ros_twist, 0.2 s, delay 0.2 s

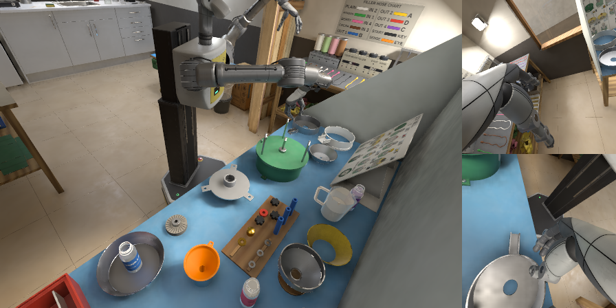R 550 126 861, 34 12 -93, -88 -31 -36, 28, tips 15 28 134, 26 73 135, 7 73 135, -11 43 71. L 385 555 1197, 0 0 -100, -100 0 0, 104, tips 9 10 133, 25 -112 135, 7 -113 135, -11 -113 131. Base. Camera 473 -1026 1464, -18 74 -65, 95 29 7

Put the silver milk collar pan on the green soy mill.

right_twist: {linear: {x: 0.004, y: 0.005, z: -0.088}, angular: {x: 0.00, y: 0.00, z: 0.00}}
right_gripper: {position: 0.028}
right_thumb: {thumb_x: 0.000, thumb_y: 0.000, thumb_z: 0.000}
right_index: {index_x: 0.000, index_y: 0.000, index_z: 0.000}
right_middle: {middle_x: 0.000, middle_y: 0.000, middle_z: 0.000}
right_ring: {ring_x: 0.000, ring_y: 0.000, ring_z: 0.000}
left_twist: {linear: {x: 0.000, y: 0.000, z: 0.000}, angular: {x: 0.00, y: 0.00, z: 0.00}}
left_gripper: {position: 0.104}
left_thumb: {thumb_x: 0.000, thumb_y: 0.000, thumb_z: 0.000}
left_index: {index_x: 0.000, index_y: 0.000, index_z: 0.000}
left_middle: {middle_x: 0.000, middle_y: 0.000, middle_z: 0.000}
left_ring: {ring_x: 0.000, ring_y: 0.000, ring_z: 0.000}
cmd_vel: {linear: {x: 0.000, y: 0.000}, angular: {z: 0.00}}
